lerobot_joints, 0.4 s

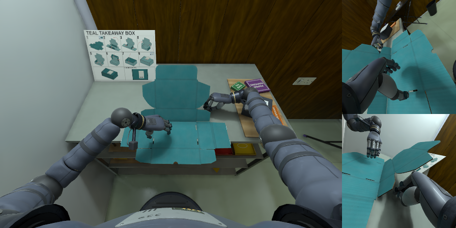R joints 48 20 -19 28 94 -89 -90, 592 -198 828, -13 52 -84, 28 84 47, 0, tips 13 49 118, 23 42 123, 2 51 125, -12 51 122, -27 53 109. L joints 19 30 -39 113 53 -67 -31, 432 56 849, 11 -6 -99, -26 96 -9, 73, tips 15 -3 124, 21 -90 126, 4 -92 125, -12 -91 121, -28 -93 108. Torso joints 736. Base. Head 0 54. Camera 124 0 1438, 59 0 -81, 0 -100 0
{"right_j1.pos": 47.9, "right_j2.pos": 19.8, "right_j3.pos": -18.5, "right_j4.pos": 27.5, "right_j5.pos": 94.2, "right_j6.pos": -89.2, "right_j7.pos": -90.4, "right_grip.pos": 0, "right_thumb_x.pos": 13.0, "right_thumb_y.pos": 49.0, "right_thumb_z.pos": 118.3, "right_index_x.pos": 23.5, "right_index_y.pos": 42.2, "right_index_z.pos": 122.7, "right_middle_x.pos": 2.2, "right_middle_y.pos": 51.0, "right_middle_z.pos": 125.5, "right_ring_x.pos": -12.5, "right_ring_y.pos": 51.0, "right_ring_z.pos": 121.8, "right_little_x.pos": -27.4, "right_little_y.pos": 52.6, "right_little_z.pos": 109.1, "left_j1.pos": 19.0, "left_j2.pos": 30.4, "left_j3.pos": -38.7, "left_j4.pos": 112.6, "left_j5.pos": 53.4, "left_j6.pos": -66.8, "left_j7.pos": -31.4, "left_grip.pos": 76, "left_thumb_x.pos": 15.0, "left_thumb_y.pos": -2.8, "left_thumb_z.pos": 124.4, "left_index_x.pos": 21.2, "left_index_y.pos": -90.2, "left_index_z.pos": 125.6, "left_middle_x.pos": 4.4, "left_middle_y.pos": -92.1, "left_middle_z.pos": 125.3, "left_ring_x.pos": -12.3, "left_ring_y.pos": -91.4, "left_ring_z.pos": 121.5, "left_little_x.pos": -27.6, "left_little_y.pos": -93.3, "left_little_z.pos": 107.7, "t1.pos": 735.8, "forward.pos": 0.0, "left.pos": 0.0, "turn_left.pos": 0.0, "pan.pos": 0.0, "tilt.pos": 54.0}

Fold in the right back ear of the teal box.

{"right_j1.pos": 47.6, "right_j2.pos": 19.9, "right_j3.pos": -18.5, "right_j4.pos": 28.1, "right_j5.pos": 94.2, "right_j6.pos": -89.2, "right_j7.pos": -90.1, "right_grip.pos": 0, "right_thumb_x.pos": 11.0, "right_thumb_y.pos": 38.6, "right_thumb_z.pos": 120.5, "right_index_x.pos": 23.5, "right_index_y.pos": 49.2, "right_index_z.pos": 125.7, "right_middle_x.pos": 4.2, "right_middle_y.pos": 49.0, "right_middle_z.pos": 125.5, "right_ring_x.pos": -12.4, "right_ring_y.pos": 51.1, "right_ring_z.pos": 121.8, "right_little_x.pos": -27.2, "right_little_y.pos": 52.5, "right_little_z.pos": 109.5, "left_j1.pos": 28.4, "left_j2.pos": 24.9, "left_j3.pos": -44.6, "left_j4.pos": 100.1, "left_j5.pos": 56.6, "left_j6.pos": -70.0, "left_j7.pos": -43.0, "left_grip.pos": 70, "left_thumb_x.pos": 15.0, "left_thumb_y.pos": -4.5, "left_thumb_z.pos": 124.5, "left_index_x.pos": 21.2, "left_index_y.pos": -88.8, "left_index_z.pos": 125.5, "left_middle_x.pos": 4.4, "left_middle_y.pos": -89.4, "left_middle_z.pos": 125.3, "left_ring_x.pos": -12.3, "left_ring_y.pos": -90.6, "left_ring_z.pos": 121.4, "left_little_x.pos": -28.0, "left_little_y.pos": -91.8, "left_little_z.pos": 108.7, "t1.pos": 735.9, "forward.pos": 0.0, "left.pos": 0.0, "turn_left.pos": 0.0, "pan.pos": 0.0, "tilt.pos": 54.0}
